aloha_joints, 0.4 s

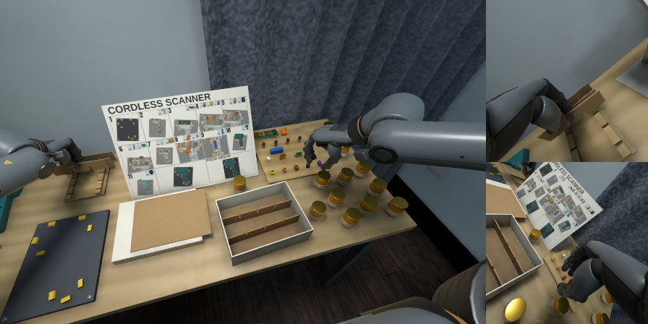R joints 89 114 -108 138 77 -29 18, 472 -306 169, 1 0 -100, 87 49 0, 24, tips 17 26 123, 25 67 124, 6 67 125, -13 40 66. L joints 51 71 -67 83 59 -33 37, 702 396 85, 9 0 -100, -100 3 -9, 0, tips 17 -39 123, 24 -54 124, 6 -53 124, -13 -41 62. Torso joints 655. Base. Camera 128 -18 608, 65 -15 -74, -22 -97 0
[0.885, 1.234, -1.169, 1.441, 1.038, -0.575, 0.649, 0.00, 0.017, -0.039, 0.123, 0.024, -0.054, 0.124, 0.006, -0.053, 0.124, -0.013, -0.041, 0.062, 1.547, 1.984, -1.893, 2.405, 1.344, -0.507, 0.307, 0.25, 0.017, 0.026, 0.123, 0.025, 0.067, 0.124, 0.006, 0.067, 0.125, -0.013, 0.040, 0.066, 0.655, 0.000, 0.000, 0.000]

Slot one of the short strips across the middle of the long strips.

[0.884, 1.428, -1.129, 1.717, 1.152, -0.609, 0.555, 0.01, 0.018, -0.052, 0.117, 0.023, -0.046, 0.121, 0.006, -0.049, 0.122, -0.013, -0.042, 0.058, 1.560, 1.982, -1.912, 2.403, 1.338, -0.504, 0.309, 0.25, 0.017, 0.027, 0.123, 0.025, 0.067, 0.124, 0.006, 0.067, 0.125, -0.013, 0.040, 0.066, 0.656, 0.000, 0.000, 0.000]
